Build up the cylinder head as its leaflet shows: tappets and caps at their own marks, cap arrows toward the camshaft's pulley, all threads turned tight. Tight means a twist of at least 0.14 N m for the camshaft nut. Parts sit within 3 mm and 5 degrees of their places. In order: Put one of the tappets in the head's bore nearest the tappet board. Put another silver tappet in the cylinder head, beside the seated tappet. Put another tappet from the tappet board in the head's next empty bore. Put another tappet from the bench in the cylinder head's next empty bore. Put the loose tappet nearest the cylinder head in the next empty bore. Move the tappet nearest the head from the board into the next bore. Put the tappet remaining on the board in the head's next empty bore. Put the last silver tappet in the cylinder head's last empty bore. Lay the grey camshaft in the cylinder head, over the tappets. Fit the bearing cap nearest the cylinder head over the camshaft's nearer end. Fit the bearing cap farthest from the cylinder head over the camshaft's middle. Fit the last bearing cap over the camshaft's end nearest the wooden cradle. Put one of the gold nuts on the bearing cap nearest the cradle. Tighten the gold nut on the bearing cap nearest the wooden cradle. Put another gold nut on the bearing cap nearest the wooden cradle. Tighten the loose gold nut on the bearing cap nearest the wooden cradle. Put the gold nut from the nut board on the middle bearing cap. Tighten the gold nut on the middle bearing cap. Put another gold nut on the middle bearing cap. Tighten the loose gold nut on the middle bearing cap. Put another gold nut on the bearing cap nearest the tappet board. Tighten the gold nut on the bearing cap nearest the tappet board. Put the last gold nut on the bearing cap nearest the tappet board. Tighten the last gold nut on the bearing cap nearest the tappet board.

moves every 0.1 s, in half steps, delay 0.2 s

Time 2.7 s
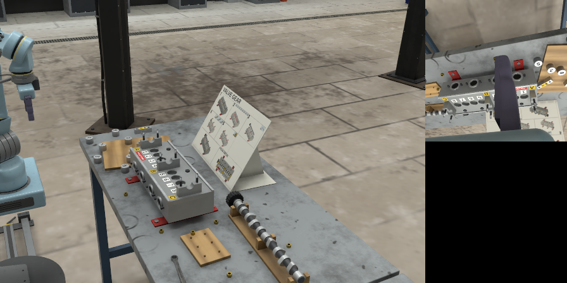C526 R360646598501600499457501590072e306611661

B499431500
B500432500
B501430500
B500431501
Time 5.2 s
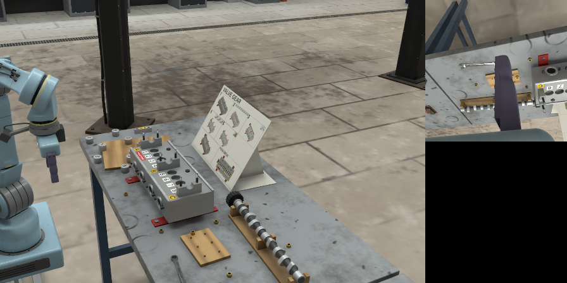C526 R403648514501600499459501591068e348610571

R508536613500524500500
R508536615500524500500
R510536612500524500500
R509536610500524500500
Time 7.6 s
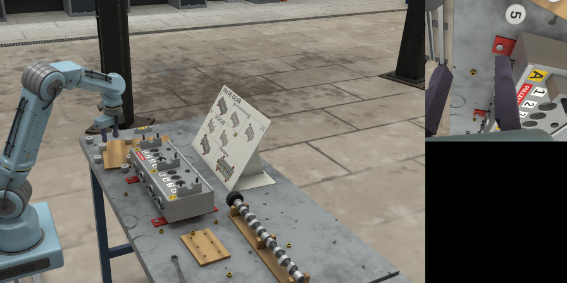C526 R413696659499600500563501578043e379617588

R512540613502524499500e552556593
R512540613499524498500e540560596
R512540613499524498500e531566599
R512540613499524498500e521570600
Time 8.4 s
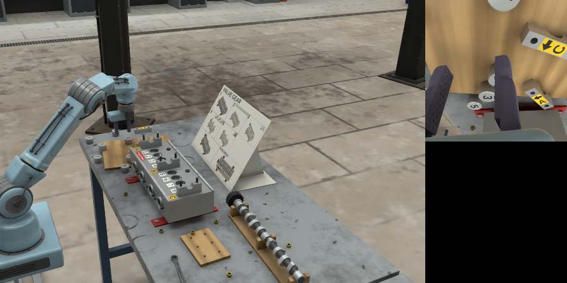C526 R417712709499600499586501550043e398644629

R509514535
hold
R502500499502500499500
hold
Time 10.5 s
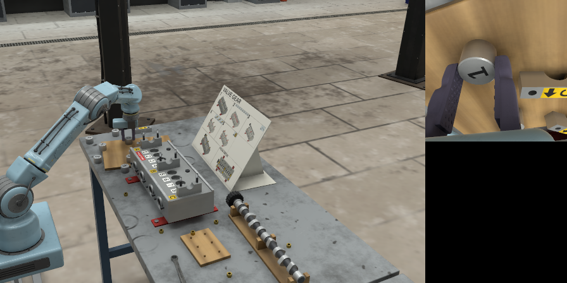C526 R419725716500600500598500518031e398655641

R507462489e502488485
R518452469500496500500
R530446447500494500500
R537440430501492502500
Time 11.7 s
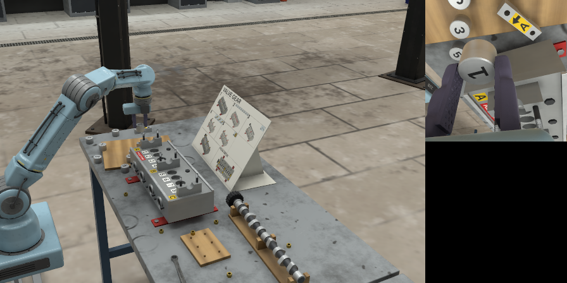C526 R439693681500600500595500532031e399635612

R545448421500492500500e500484452
R541472429500492500500
R535500439500494500500
R526540450500494500500
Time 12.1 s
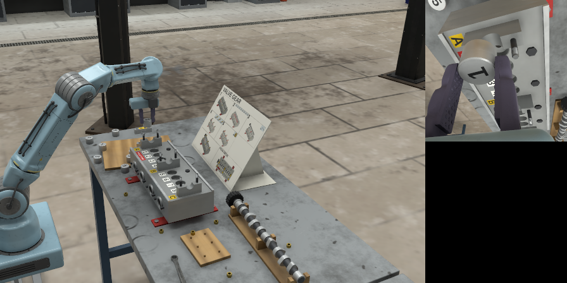C526 R448681663500600500592500539031e398630601

R521572460
R512574477498498501500
R503562491
R499534498
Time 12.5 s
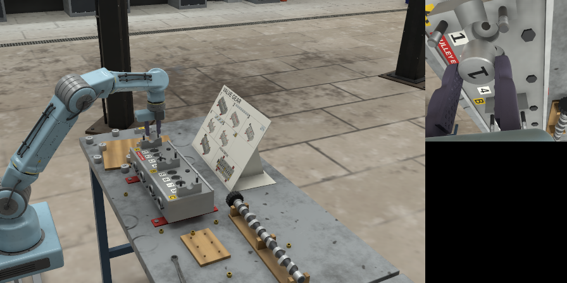C526 R454691653500600500591500542031e399629594

R500510500
hold
hold
R501514502
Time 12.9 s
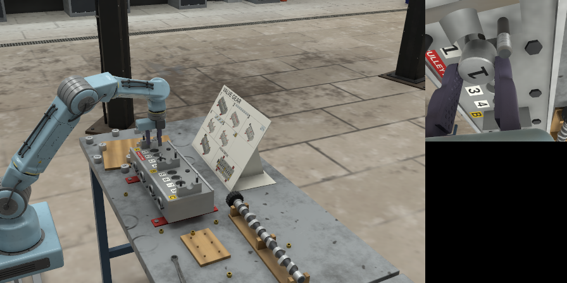C526 R454697653500600499591500542031e401631594

R501530502e513510496
R501536502
R500532500
R500518500
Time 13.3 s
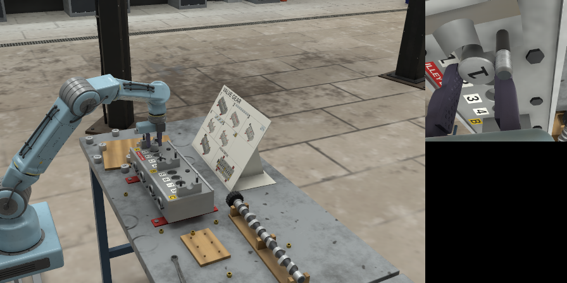C526 R454702653500600499591500542031e402632594

hold
hold
R500500500500500500510
R500500500500500500507
hold
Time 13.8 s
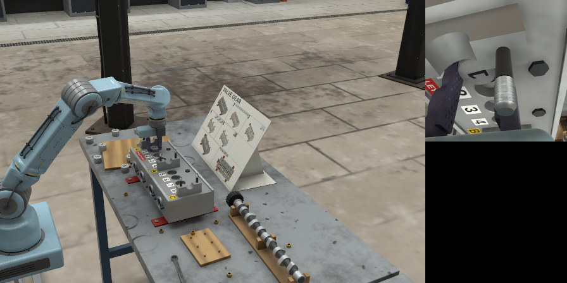C526 R454705653500600499591500542031e404633594

hold
R500488500
R503464501
R495440506500496500500
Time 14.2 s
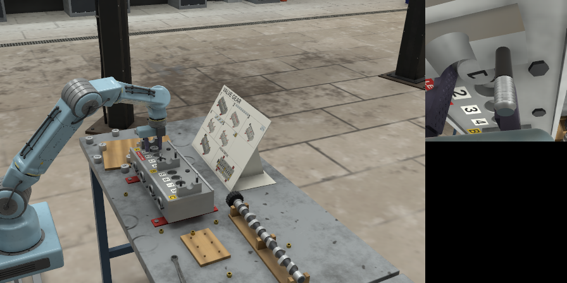C526 R455705653500600499591500542039e404633594

R482426510500488500500
R462428518500478500500
R443438526500468500500
R426468531500460500500
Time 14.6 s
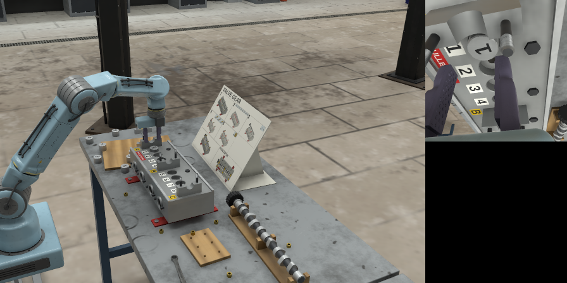C526 R453693654500600499589500546039e400630594

R413506535501452502500e472482496
R406538540501450502500e481488500
R404556540500448500500e485492505
R402560541500446500500
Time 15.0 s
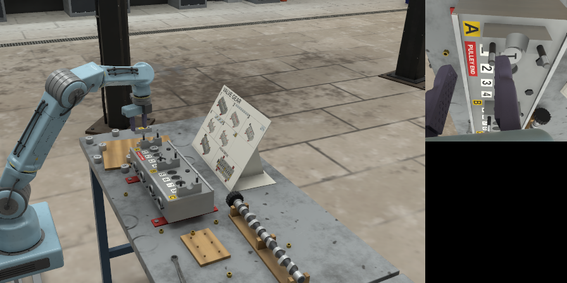C526 R437686661500600500572500570039e392625595

R404562540501448502500
R406562540501450502500
R403562538501448502500
R405560538500448500500e511516534
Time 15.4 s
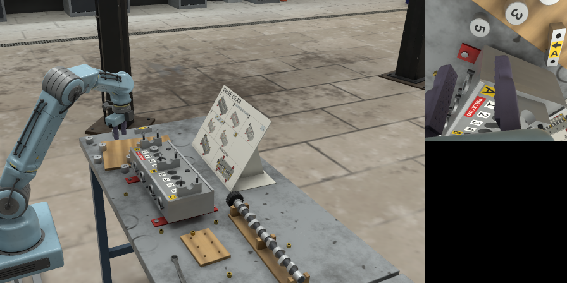C526 R417699670500600499539500592039e390624597

R407562539500450500500
R418554534501456502500
R433542527501464502500
R457526517502476499500
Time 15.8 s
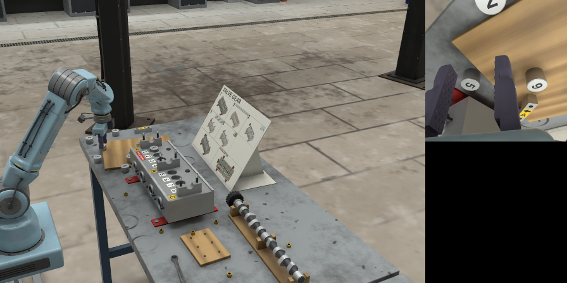C526 R396713678500600499501501600039e392628605

R481512508
hold
hold
hold
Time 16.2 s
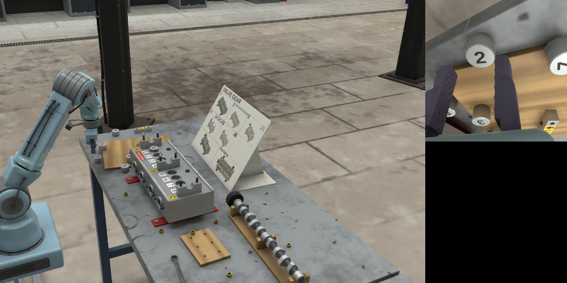C526 R386720683500600500482500598039e392630611

R511520501498500501504
R521540500
R518544498
R506534498
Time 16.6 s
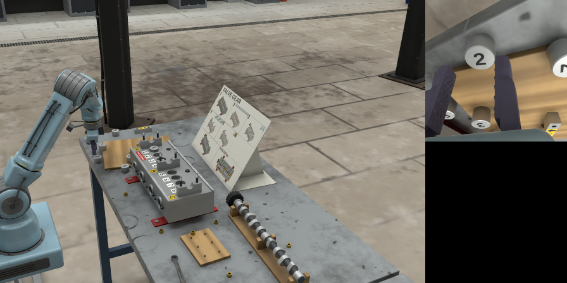C526 R387723683500600499482501598043e393631612

R502520499
R502508499
hold
hold
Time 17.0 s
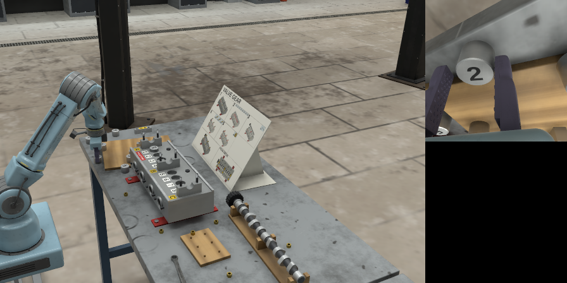C526 R389729683500600499482501598043e396634615

R500498500500500500460
R500498500500500500460
R500500500500500500460
R500500500500500500465
hold
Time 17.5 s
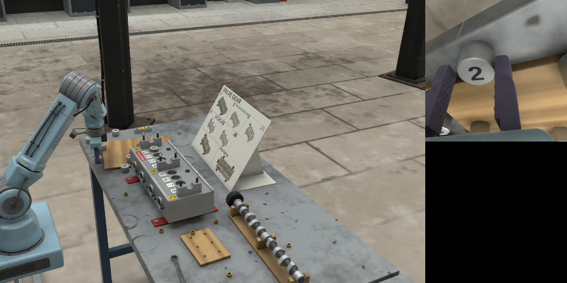C526 R389729682500600499482501598035e396634615

hold
R500496500
R500478500e500494487
R506454498500502500500
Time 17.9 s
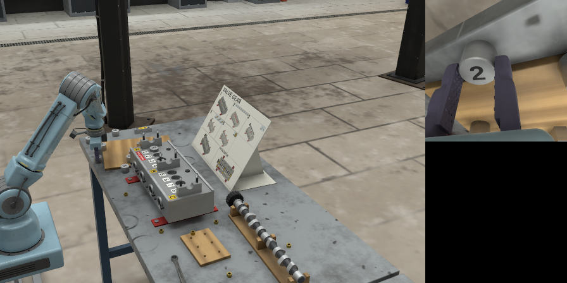C526 R389729682500600499482501598032e396634615

R526442488502510499500
R545440478500520500500
R567434465500528500500
R577430459500534500500
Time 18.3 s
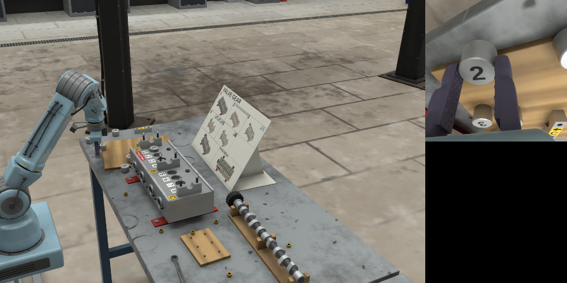C526 R391720681500600500485500599031e394631610

R581430456500536500500
R585430457500536500500e493484456
R583432457500536500500e494488462
R583432457500536500500e493490471
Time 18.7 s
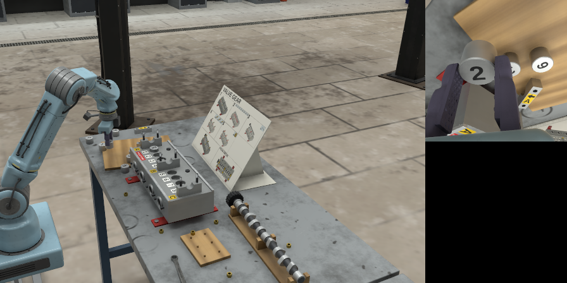C526 R407705673500600500510500600031e390625599

R583430456499536498500e495494476
R583432456499536498500
R581440458500536500500
R579454459500534500500
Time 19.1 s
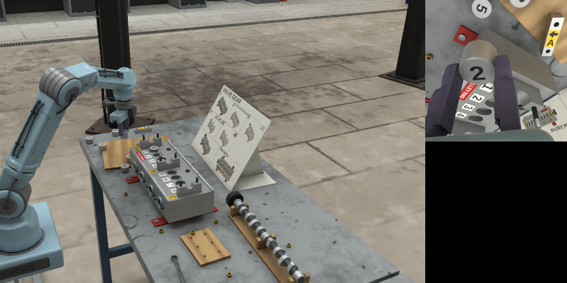C526 R425690663500600500536500593031e389623592

R574488462500532500500
R570520464499530498500
R572550461499530498500
R570566462500532500500e546528486
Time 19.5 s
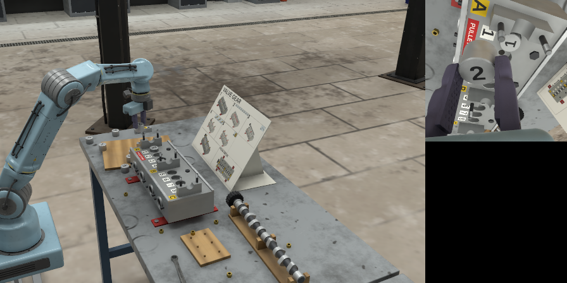C526 R442681654500600501559499581031e392624590

R552566471500522500500
R531556484500512500500
R512532492501506497500
R503510497
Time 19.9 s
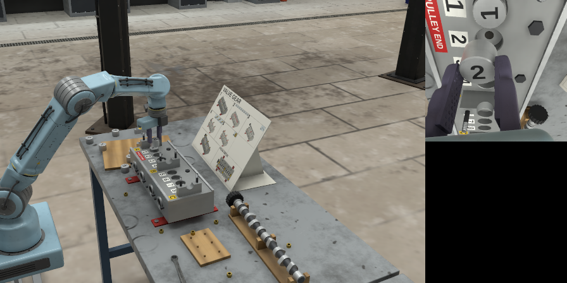C526 R456693646500600500574500567031e401630588

R498498501500500500500
hold
hold
R500512500
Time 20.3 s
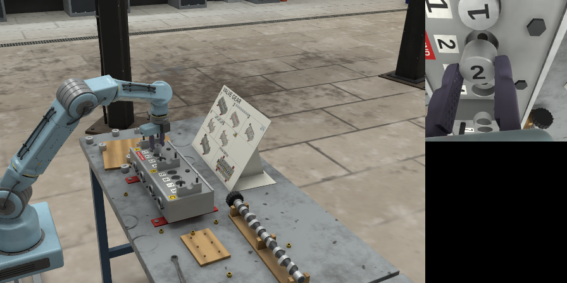C526 R458697645501600501576499565031e402630588

R500526500
R500532500
R498530501
R500518500
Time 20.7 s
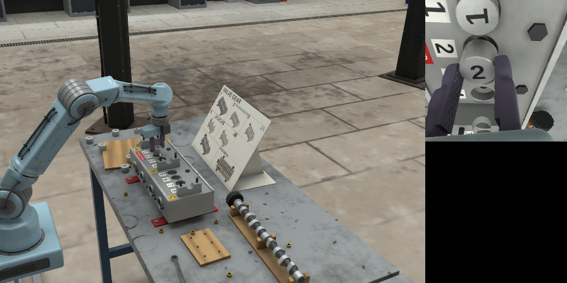C526 R458700646501600501576499565031e403631588

hold
R500500500
hold
R500500500500500500510
